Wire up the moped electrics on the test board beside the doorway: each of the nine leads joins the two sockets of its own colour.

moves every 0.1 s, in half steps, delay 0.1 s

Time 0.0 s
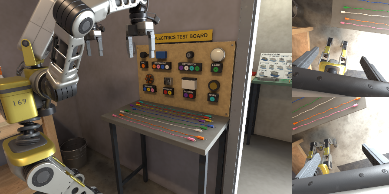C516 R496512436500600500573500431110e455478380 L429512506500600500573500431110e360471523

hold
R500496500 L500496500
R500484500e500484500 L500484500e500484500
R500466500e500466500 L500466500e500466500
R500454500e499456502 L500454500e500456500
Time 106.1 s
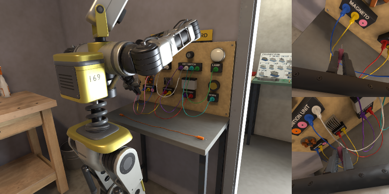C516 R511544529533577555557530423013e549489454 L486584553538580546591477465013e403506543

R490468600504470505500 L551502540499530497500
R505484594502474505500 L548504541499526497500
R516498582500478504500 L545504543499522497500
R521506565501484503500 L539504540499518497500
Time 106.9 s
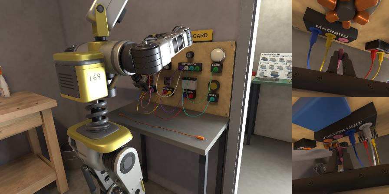C516 R514539559513577563574535442013e542495461 L502585568552579532576474441013e411506544

hold
hold
hold
hold
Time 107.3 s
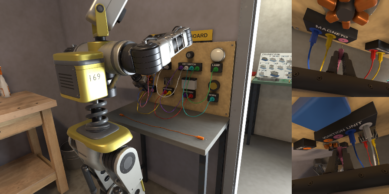C516 R514539558513577563574535442013e542495461 L502585568552579532576474441013e411506544

hold
hold
R510502508 L506500506
R516502516 L511500513
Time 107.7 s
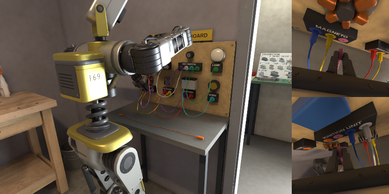C516 R514539559513577563574535442013e542495461 L502585568552579532576474441013e411506544

R515502518497500501500 L512500516
R512500516 L510500515
R512500516 L512500516
R517500519 L516498520
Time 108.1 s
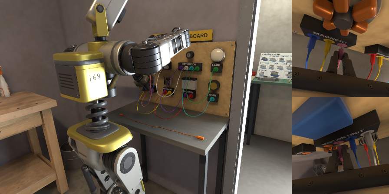C516 R517540562513578561574534442013e540497462 L505585571552579532576474441013e414505544

R522500526503502499500 L521500528
R525500530 L524500532501500498500
R524500527 L523500529
L517498523
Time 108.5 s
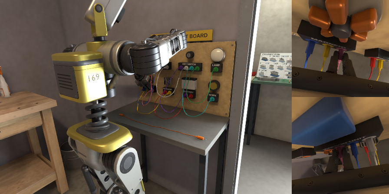C516 R519540564512579560574533441013e537499464 L506585573551581530576474441013e418505544

R509498509 L508498511
R501498498 L500498500
R500498496 L499498497
R500498496
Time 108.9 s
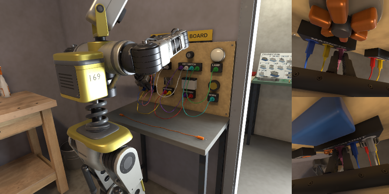C516 R519540564513578562574534442013e539498463 L506585573552580531576474441013e416505544

hold
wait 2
R500498496500500500510 L500498500501500498510
R500498496500500500508 L500498500501500498508
hold
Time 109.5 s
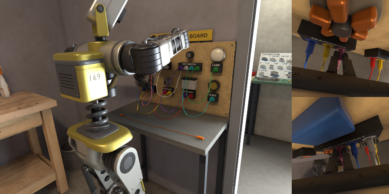C516 R519540564513577562574534442022e539497463 L506585573552579532576474441022e416506544

hold
R498500499 L497500498
R493496484500504500500 L487492486500498500500
R486490464498508499500 L475484475499494502500
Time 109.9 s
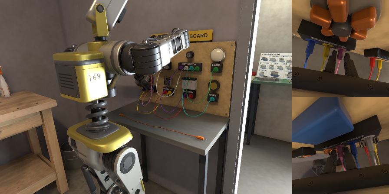C516 R518540564513577562574534442021e540497463 L506585573552579532576474441021e416506544

R481492444498512499500 L462480461501490503500
R482500426498518499500 L455480454501486503500
R492512411497522498500 L452484450501482503500
R504524403495526497500 L451492448503478504500
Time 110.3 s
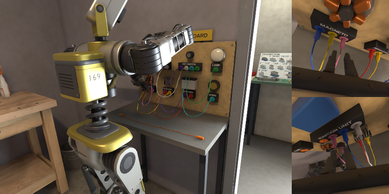C516 R515539552519578560568534435021e544492459 L499581565549580536580475446021e407505544

R513536399494530499500 L452500450502474505500
R520542399492532498500 L454506451502470505500
R531548400491534495500 L455510454502468505500e511506501
R536550403491536495500 L456512455502466505500
